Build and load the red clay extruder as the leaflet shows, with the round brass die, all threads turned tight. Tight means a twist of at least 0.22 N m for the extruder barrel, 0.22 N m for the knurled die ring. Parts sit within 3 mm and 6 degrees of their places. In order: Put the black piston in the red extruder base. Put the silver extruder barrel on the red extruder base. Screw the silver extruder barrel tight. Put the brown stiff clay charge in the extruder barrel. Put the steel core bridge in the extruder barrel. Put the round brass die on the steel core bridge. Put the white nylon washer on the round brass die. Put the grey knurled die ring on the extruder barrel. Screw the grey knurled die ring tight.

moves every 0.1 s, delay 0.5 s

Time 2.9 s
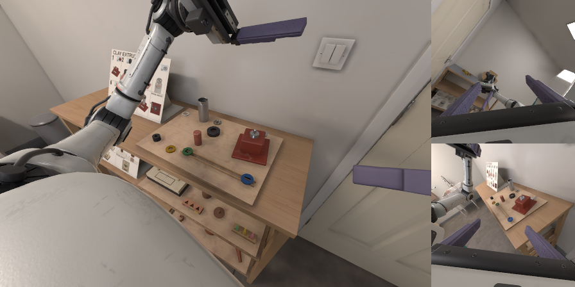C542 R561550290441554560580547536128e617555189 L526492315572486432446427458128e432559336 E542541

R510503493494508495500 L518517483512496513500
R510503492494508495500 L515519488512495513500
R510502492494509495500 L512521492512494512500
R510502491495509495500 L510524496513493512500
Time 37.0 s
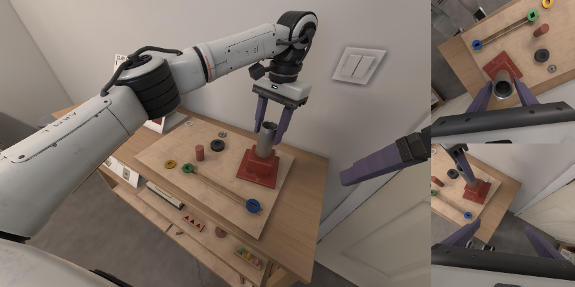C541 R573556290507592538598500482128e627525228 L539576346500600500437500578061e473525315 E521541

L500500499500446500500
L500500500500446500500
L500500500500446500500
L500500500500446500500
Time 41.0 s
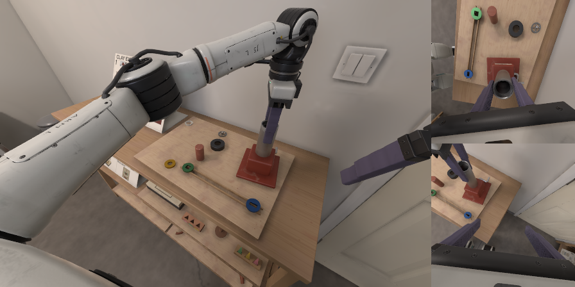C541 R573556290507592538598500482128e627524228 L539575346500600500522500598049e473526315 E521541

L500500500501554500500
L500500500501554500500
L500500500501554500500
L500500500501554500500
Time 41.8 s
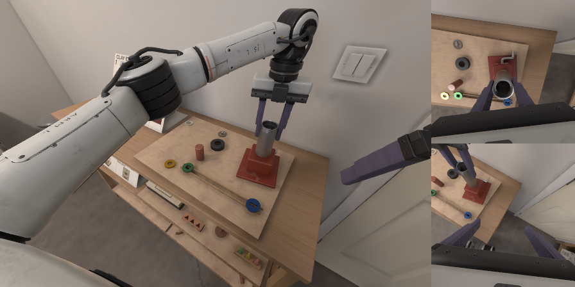C541 R573556290507592538598500482128e627524228 L539575346500600500596500470049e473525315 E521541

L500500500500553500500
L500500500500554500500
L500500500500554500500
L500500500500554500500
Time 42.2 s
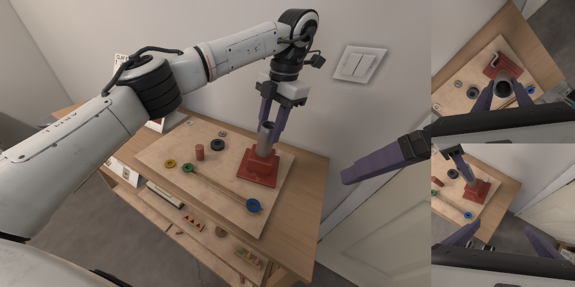C541 R573556290507592538598500482128e627524228 L539575346500600500533500406049e473525315 E521541

L500500501500554500500
L500500501500554500500
L500500501500554500500
L500500500500554500500
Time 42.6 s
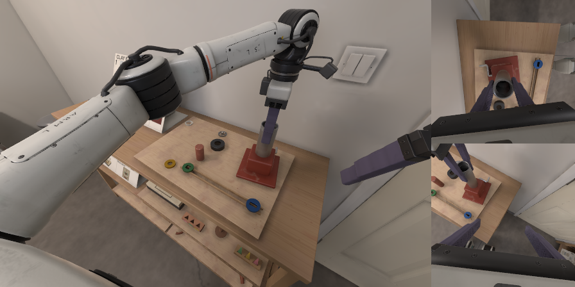C541 R573556290507592538598500482128e627524228 L539575346500600500462500407049e473524315 E521541

L500500500500554500500
L500500501500553500500
L500500501500551500500
L500500501500546500500
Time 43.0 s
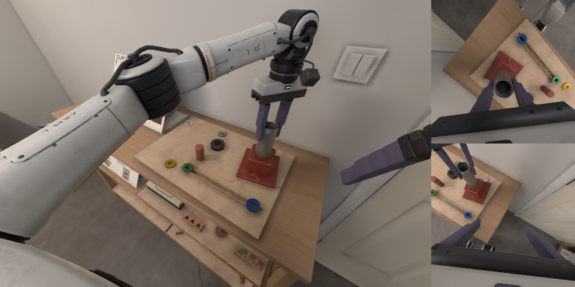C541 R573556290507592538598500482128e627524228 L539575346500600500406500466049e473524315 E521541

L500500500500527500500
L500500500500509500500
hold
hold
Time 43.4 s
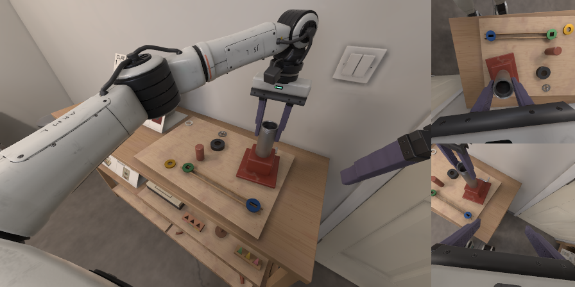C541 R573556290507592538598500482128e627524228 L539575346500600500416500555049e473524315 E521541

L500500500500500500513
hold
hold
hold
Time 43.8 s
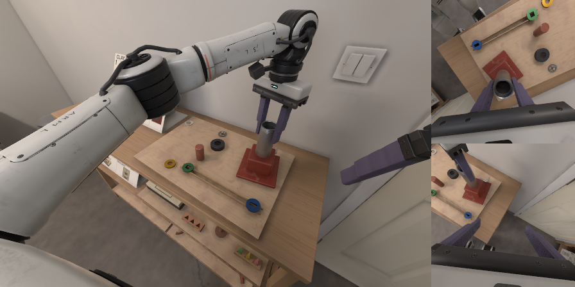C541 R573556290507592538598500482128e627524228 L539575346500600500440500580049e473524315 E521541

L500500500500496500500
L500500500500479500500
L500500500500461500500
L500500500500451500500
L500500500500448500500
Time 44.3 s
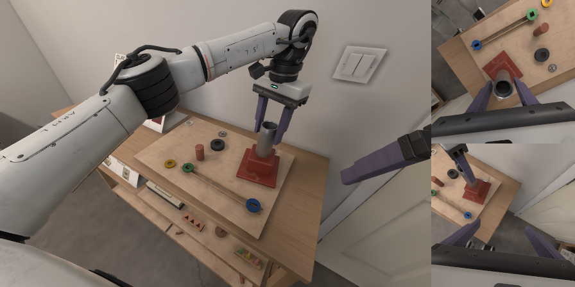C541 R573556290507592538598500482128e627524228 L539575346500600500440500580062e473524315 E521541

L500500500500447500500e501504500
L500500500500446500500
L500500500500446499500
L500500500500446499500
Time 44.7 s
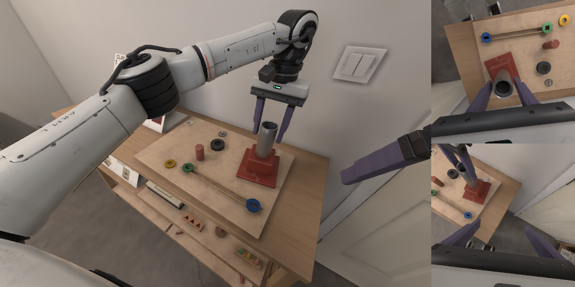C541 R573556290507592538598500482128e627524228 L539575346500600500413500549062e473524315 E521541

L500500500500446500500
L500501500499446500500
L500500500500447500500
L500500500500447500500
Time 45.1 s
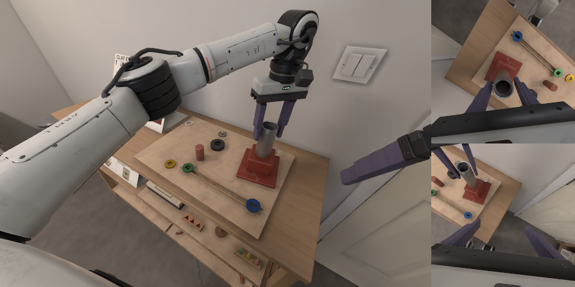C541 R573556290507592538598500482128e627524228 L539575346500600500405500469062e473525315 E521541

L501500500500446500500
L501500500500446499500
L500500500500446500500
L499500500500446500500
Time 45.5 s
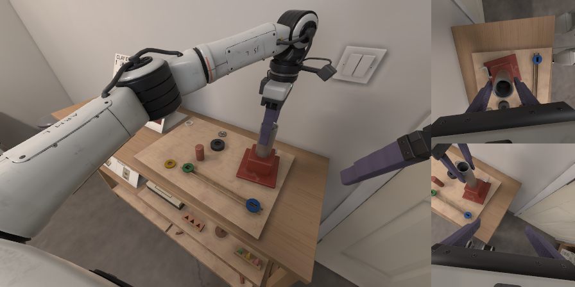C541 R573556290507592538598500482128e627524228 L539575346500600500459500409062e473525315 E521541

L500500500500447500500
L500500500500447500500
L500500500500446500500
L500500500500446500500
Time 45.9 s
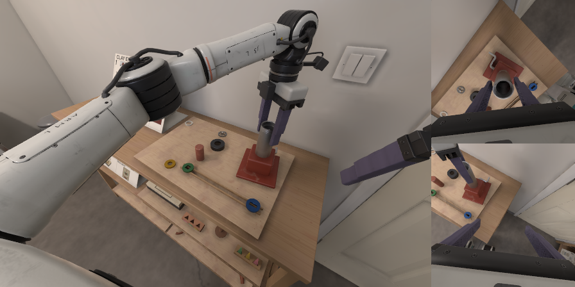C541 R573556290507592538598500482128e627524228 L539575346500600500540500408062e473525315 E521541

L500500500500446500500
L500500500500446500500
L500500500500447500500
L500500500500447500500
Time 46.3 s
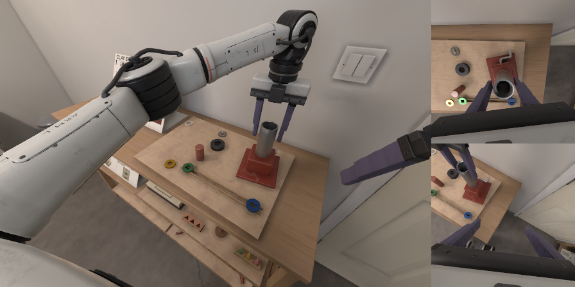C541 R573556290507592538598500482128e627524228 L539575346500600500595500467062e473525315 E521541

L500500500500446500500e501505500
L500500500500446500500
L500500500500449500500
L500500500500455500500
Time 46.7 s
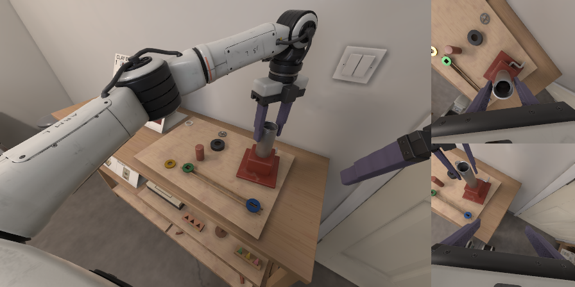C541 R573556290507592538598500482128e627524228 L539575346500600500588500548062e473525315 E521541

L500500500500473500500
L500500500499491500500
hold
L500500500500500500460
